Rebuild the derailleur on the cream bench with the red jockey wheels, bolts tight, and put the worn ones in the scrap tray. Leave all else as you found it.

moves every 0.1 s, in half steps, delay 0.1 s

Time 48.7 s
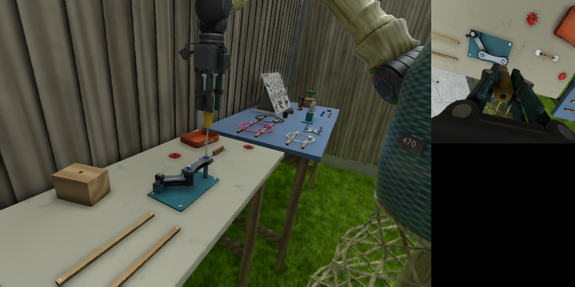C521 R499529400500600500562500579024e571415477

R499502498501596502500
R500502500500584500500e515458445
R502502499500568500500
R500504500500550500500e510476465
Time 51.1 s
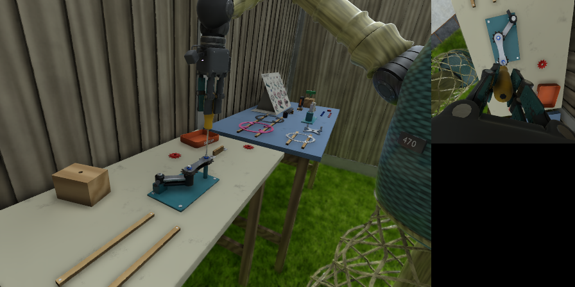C521 R499531400499600501441499581024e566430490

R501504502499394498500
R500504500499396498500e490540524
R500504500502396499500
R500504500500398500500e491536519
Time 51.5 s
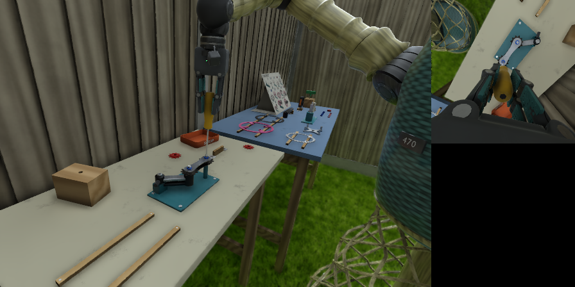C521 R499531400499600500401499512024e564440496

R498504501499398498500
R499504502499398498500e492534515
R500504500500398500500
R500504500502398499500e493528511
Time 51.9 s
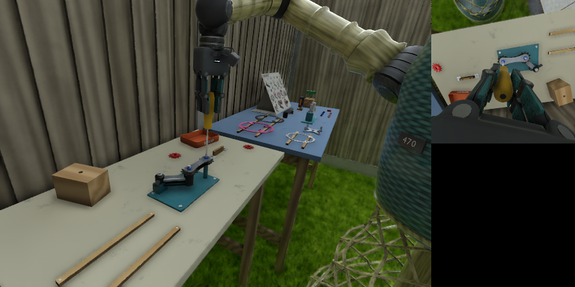C521 R499531401500600499421499439024e562447500

R498504499502396499500
R498504499502398499500e490528509
R498504499500398500500
R500504500500398500500
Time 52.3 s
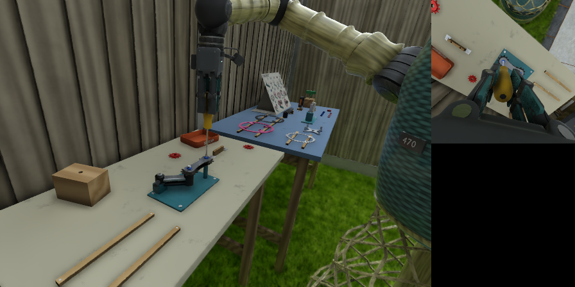C521 R498531400500600500488500401024e560453502

R499504498500406500500e494522506
R499504498500426500500
R498504501500452500500
R500504500500478500500
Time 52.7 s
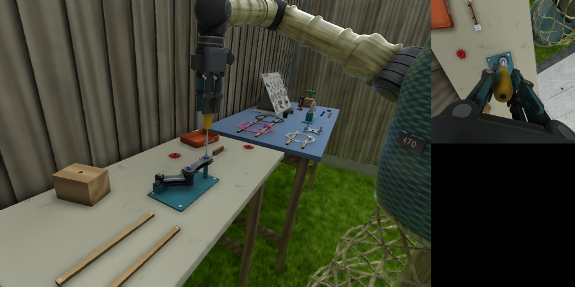C521 R498531400501600500549499413024e559458503

R499504498501494502500
hold
hold
R500498500
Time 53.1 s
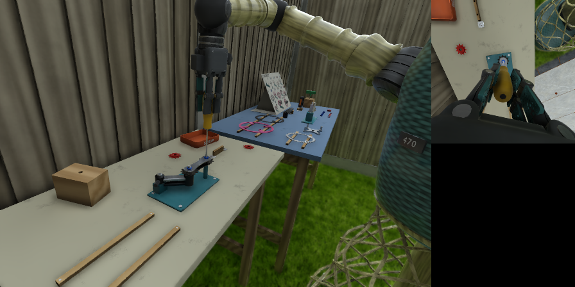C521 R498531400500600500554500416024e559458503

R500494500500504500500
R500492500500516500500
R499496498501534502500
R501498498501564502500e505484494
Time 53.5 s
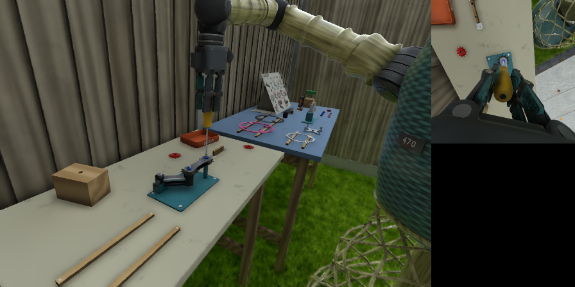C521 R498529400500600499547499411024e559457503

R501500498500590500500
R500500500500600500500e506476492
R500500500500600500500
R501500498500602500500e507472489
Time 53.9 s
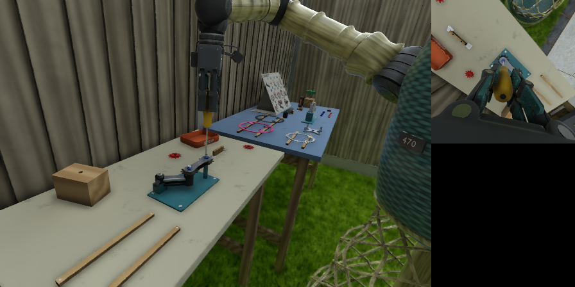C521 R498529400500600500481500402024e560453502

R501500498500602500500
R499502498500602500500e507472488
R500502500500602500500
R502500499500602500500e509468487
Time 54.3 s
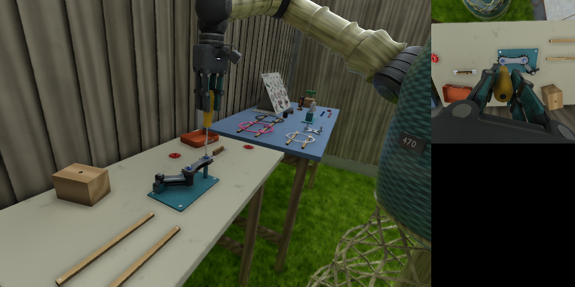C521 R498529400500600500418500443024e562447499

R501500498500602500500
R501502498500604500500e509466483
R500500500502604499500
R500500500500606500500e510462478
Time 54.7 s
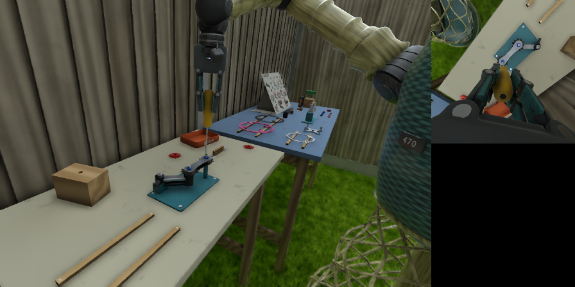C521 R498529400500600500402500519024e564440496

R499500498500606500500
R501502498500606500500e511460474
R501500498500606500500
R502500499500608500500e515454468
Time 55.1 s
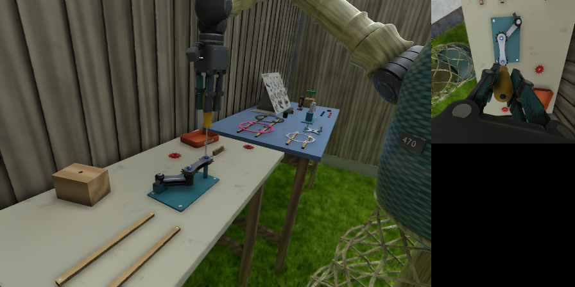C521 R498529400500600500446500584024e566431491

R502500499500608500500e512454465
R499500498500606500500e513452461
R499500498502606499500e515448454
R502500499502606499500
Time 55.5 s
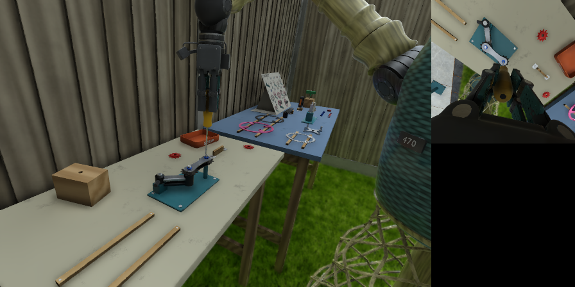C521 R498529400500600500525500597024e569421483

R502500499500606500500e519444444
R501500498501604502500e517448445
R499502498501596502500
R499504498500582500500
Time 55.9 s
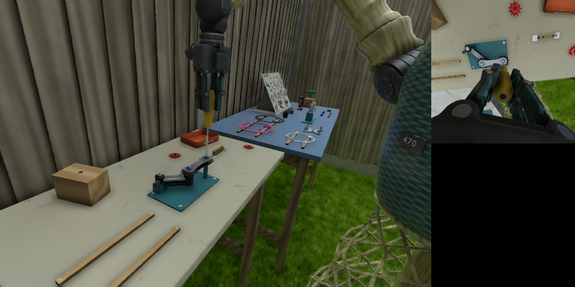C521 R499529400500600500587500549024e572409471

R502504499500566500500e511468453
R500502500500552500500
R500502500500536500500
R500506500500520500500
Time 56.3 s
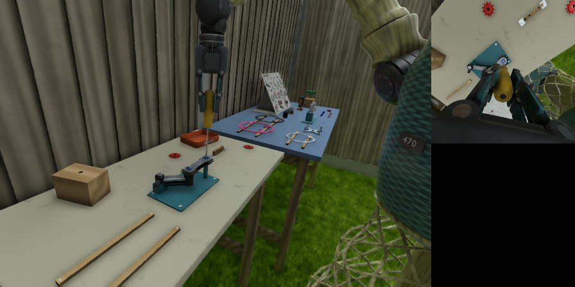C521 R498530400500600500600500504024e575401459

R501510498500508500500
R500510500e496504501
R500510500e497506505
Re500504506
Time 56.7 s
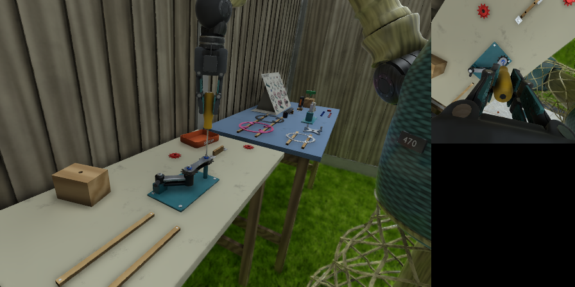C521 R499531400500600500600500497024e575400457

hold
hold
R500504500500484500500
R500504500500464500500
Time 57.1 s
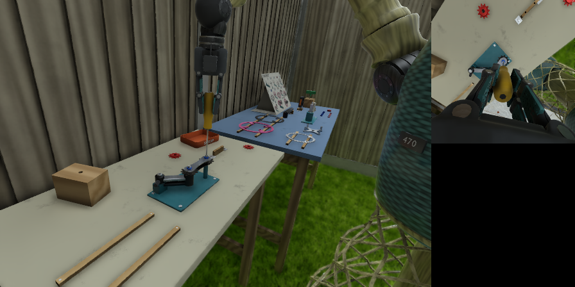C521 R499531400500600500600500499024e574400457

R502504499500436500500e491534553
R501504498500408500500
R502504499499398498500e485556576
R502504499499396498500
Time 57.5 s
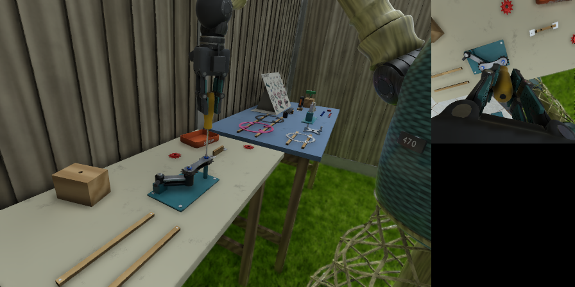C521 R499531400500600501586500552024e573406466

R502504499499396498500e486556565
R502504499500394500500
R502504501499396498500e487554554
R501504502499396498500
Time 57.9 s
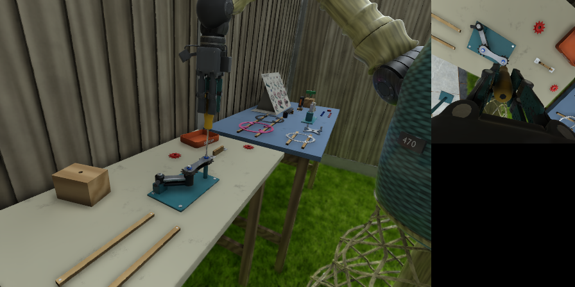C521 R499531400500600501523499597024e569418480

R501504502499396498500e488552543
R502504499500396500500
R502504499500396500500e490546535
R500504500499396498500
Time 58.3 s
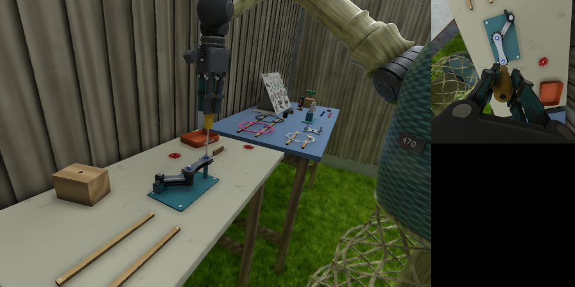C521 R499531400499600500446499584024e567429489

R501504502499396498500e489544526
R501504502500396500500
R500504500500396500500e492538521
R500504500502398499500
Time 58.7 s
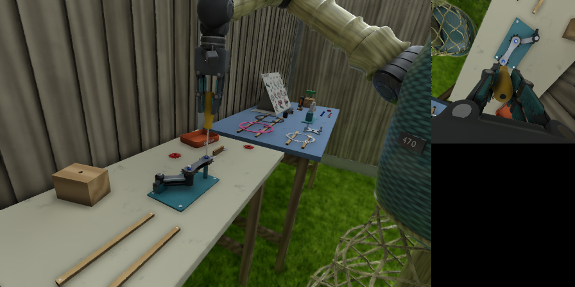C521 R499531401499600500402499520024e565438496

R498504501502398499500e490534516
R498504501500396500500
R498504501500396500500e491532513
R498504499502396499500
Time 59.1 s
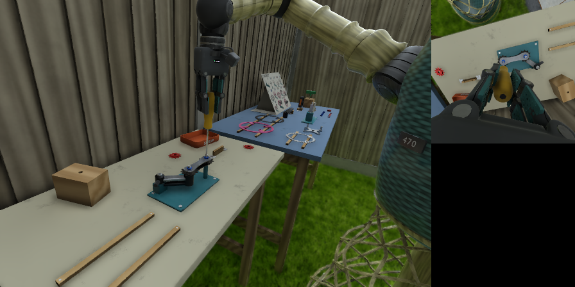C521 R499531401499600500417499444024e563446499

R498504499502396499500e490528509
R499504498500398500500
R499504498500398500500e494524508
R499504498500400500500
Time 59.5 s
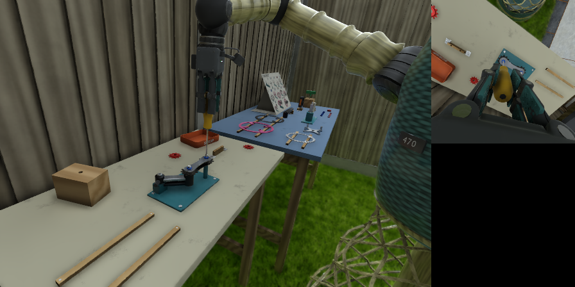C521 R499531401500600500482499402024e561452502

R499504498500418500500
R499504498500440500500e495516504
R499504498500466500500
hold
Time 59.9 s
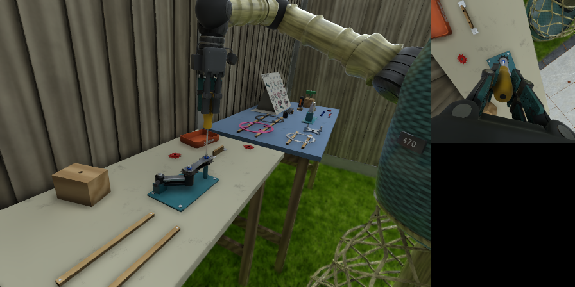C521 R498531400500600500537500407024e560457503

hold
hold
R495490491500510500500
R488478481500518500500
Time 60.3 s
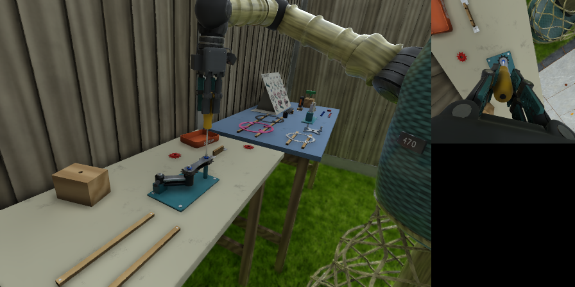C521 R498530400500600500538500407024e559457503

R476484461501524502500
R468498449501530502500
R464506444500534500500e455482449
R465508446498532501500e458488450
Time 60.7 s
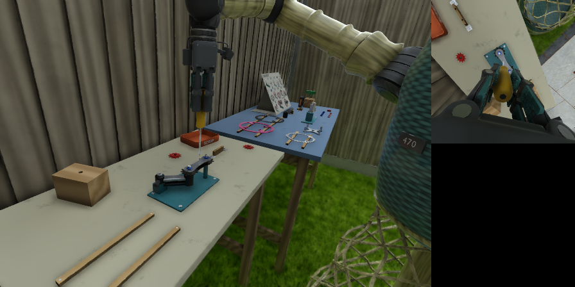C521 R493528392500600500519500402024e554452495

R472506456498524501500e468488457
R480504468501526502500e478488469
R490502482501554502500e494480479
R496502493498584501500e506470484
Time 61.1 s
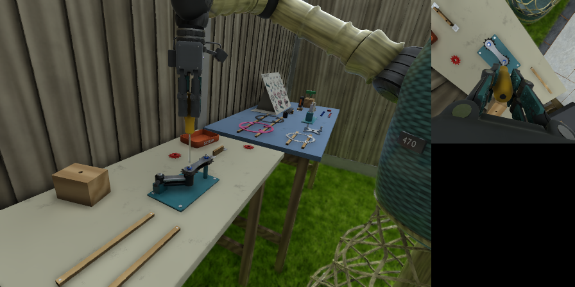C521 R487529383500600500494500400024e546450486

R502502499498598501500e510468486
R502500499500602500500
R502500499500602500500e511462480
R499500498500602500500
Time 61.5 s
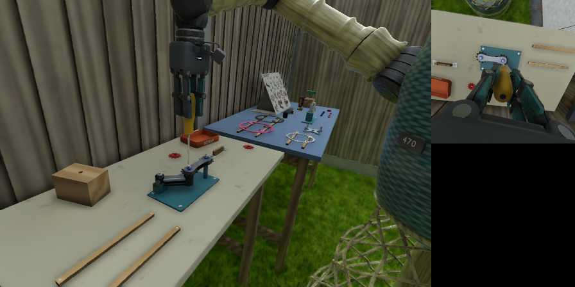C521 R487529383500600499428499431024e548443482

R499502498500604500500e512462478
R501502498502604499500
R501500498502602499500e513458473
R502500499500602500500
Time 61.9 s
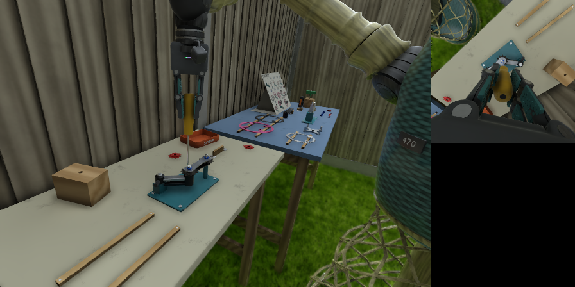C521 R487529382500600500400500503024e550434477

R502502499500600500500e516456470
R499500498500602500500
R499500498500602500500e517452459
R501500498500602500500e519454459
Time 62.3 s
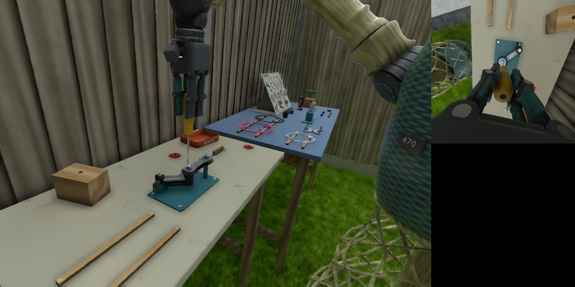C521 R487529382500600500432500573024e554424470

R502502499500602500500
R502502499502602499500e520450448
R501500498502602499500
R499500498500602500500e523450437
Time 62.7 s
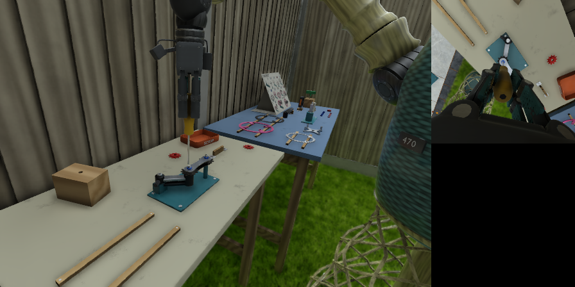C521 R487529382501600500503500600024e558414460

R499500498501602502500e524452434
R501502498501602502500
R501502498500602500500e523456424
R501500498500600500500
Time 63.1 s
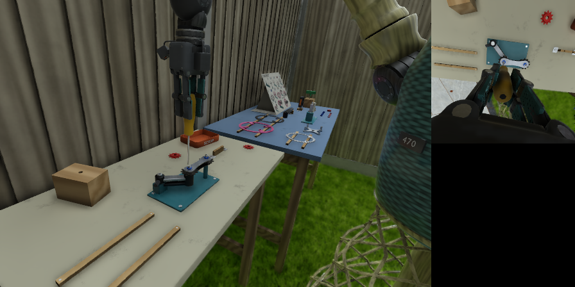C521 R487529382500600500573500568024e563403444

R500500500500588500500e521468431
R502502499500570500500
R500500500500552500500
R500500500502536499500
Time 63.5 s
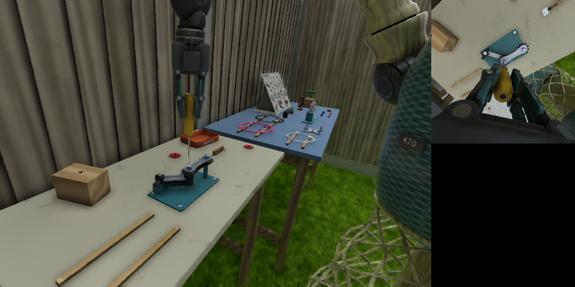C521 R487529382500600500599500512024e567396429

R501500498500518500500
R502502499500506500500
R501502502
hold
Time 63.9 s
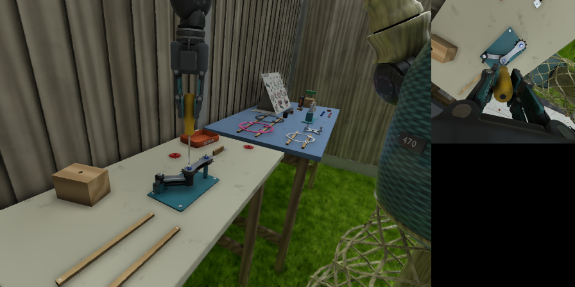C521 R487529382500600500600500500024e568394424

R499502498
hold
hold
R502502501
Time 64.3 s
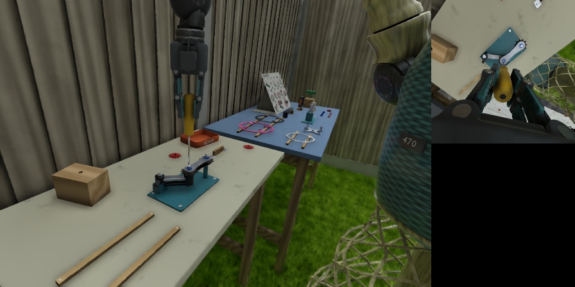C521 R487529382500600500600500500024e568394424

R503504503
R502504501e501502510
R500506500
R500512500
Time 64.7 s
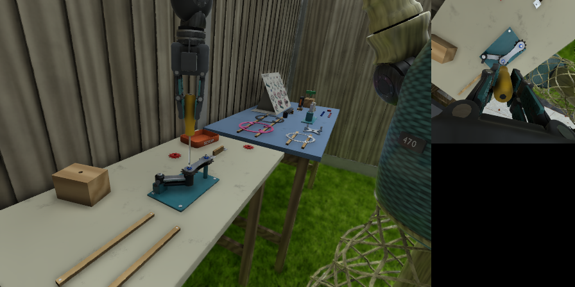C521 R488530382500600500600500500024e568395425

R499514498
R499510498
hold
hold
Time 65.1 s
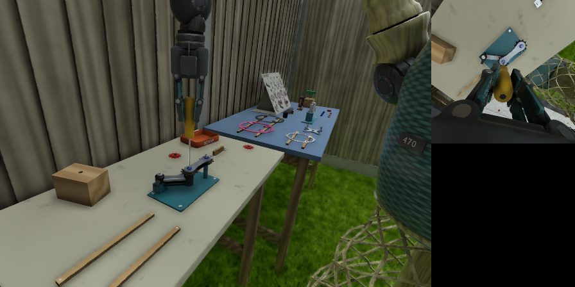C521 R487531382500600500600500500024e567395424

R500504500500488500500
R502504499500474500500
R502504499500470500500
R500504500500470500500
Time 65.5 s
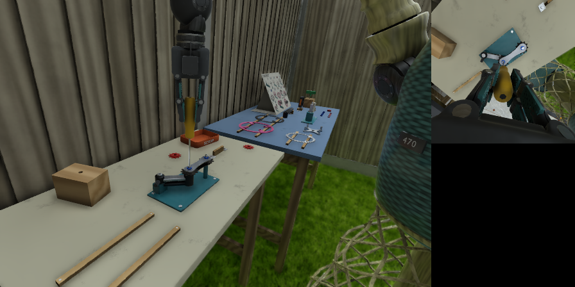C521 R487531382500600500599500511024e567396426

R500504500500480500500
hold
hold
R500504500500482500500e495508525
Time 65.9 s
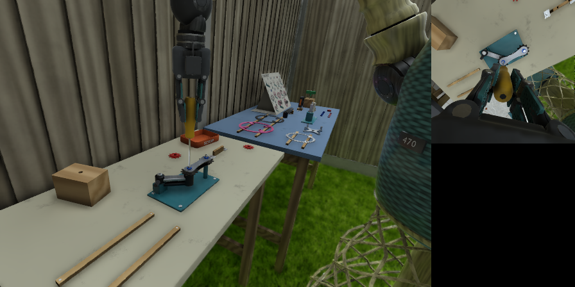C521 R488531382500600500598500522024e566397429

R500504500500462500500
R500504500498434499500
R502504499498408499500e481536581
R502504499498398499500e477546590
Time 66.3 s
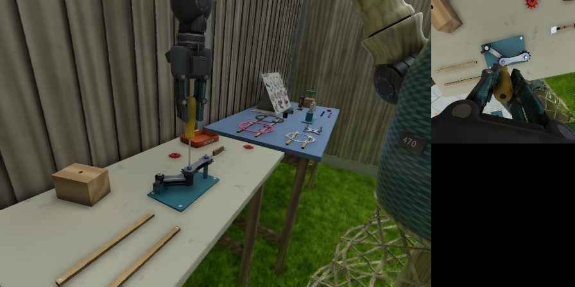C521 R488531382500600501583499556024e564399436

R502504499498398499500
R502504499498398499500e479552582
R502504499498398499500
R501504502498396499500e478556572
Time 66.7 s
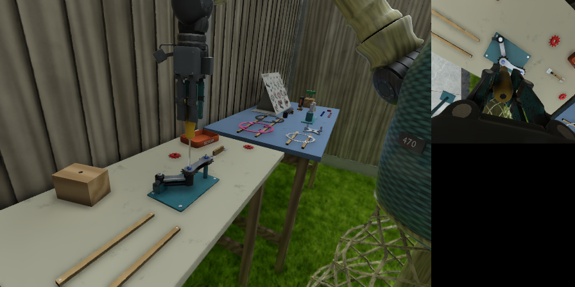C521 R488531382500600501518499598024e559409453

R501504502498398499500
R501504502499398498500e480556558
R500504500500398500500
R500504500499398498500e484550544
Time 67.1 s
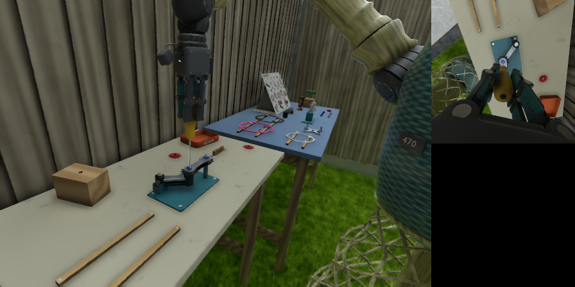C521 R488531382500600501443499582024e555420466

R500504500499398498500
R500504500500398500500e486548538
R500504500500396500500
R501504502499396498500e486544531
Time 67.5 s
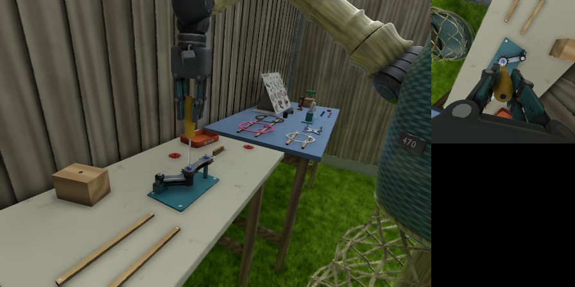C521 R488531382499600501402499518024e551431475

R500506500500398500500
R500506500500398500500e488540522
R500504500500398500500
R498506501500396500500e489538518
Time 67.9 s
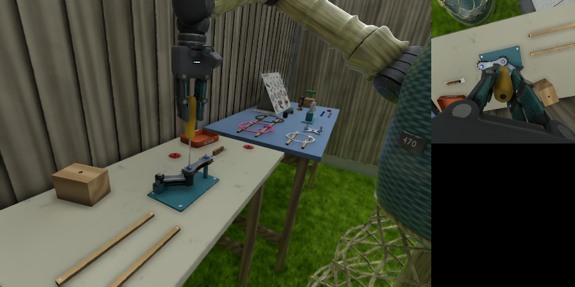C521 R488531383499600500418499443024e549440481

R498506499500398500500
R499506498502398499500e486534510
R499506498502398499500
R500506500500398500500e491532513
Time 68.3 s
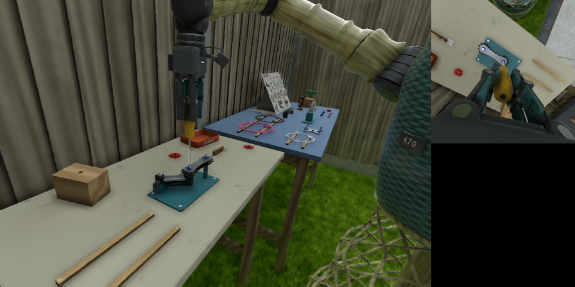C521 R487531382500600500483500401024e546448484

R500506500500402500500
R500506500500418500500e494524506
R499506498502440499500
R499506498502466499500
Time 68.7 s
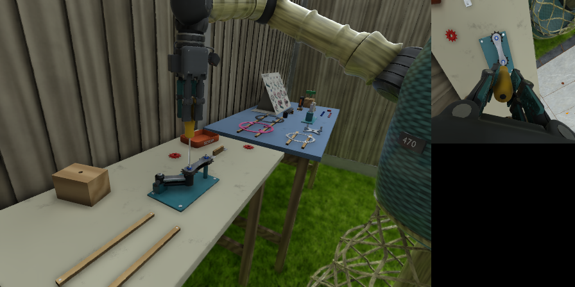C521 R487531382500600499548499412024e545454487

hold
hold
R500500500
R500494500501504502500
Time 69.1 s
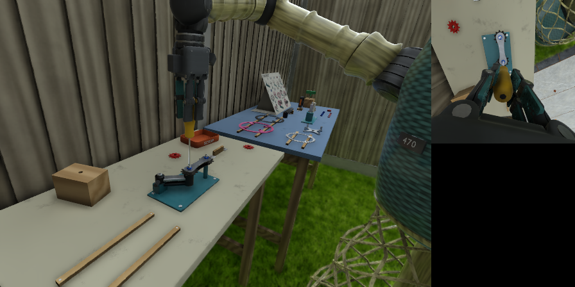C521 R487531382500600499557499418024e544455487

R500492500501516502500
R499496498502534501500e500488494
R501500498502564501500
R501500498500590500500
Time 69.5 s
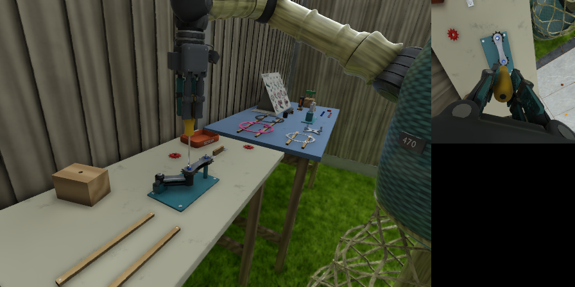C521 R487530382500600500539500408024e545454487

R501498498500600500500e510470491
R501500498500600500500
R500502500500602500500e511468486
R500500500500602500500
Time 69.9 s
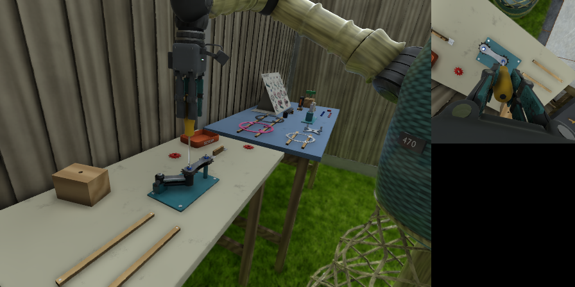C521 R487530382500600500465500406024e546447484

R502500499500604500500e512464484
R501500498501604502500
R499502498501606502500e512460478
R499500498500606500500
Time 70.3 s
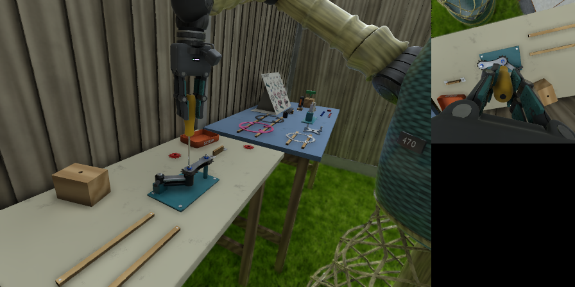C521 R487530382499600500409499460024e549439480

R501500498500606500500e513456473
R502500499500606500500
R502502499500606500500e515454468
R501500498500606500500
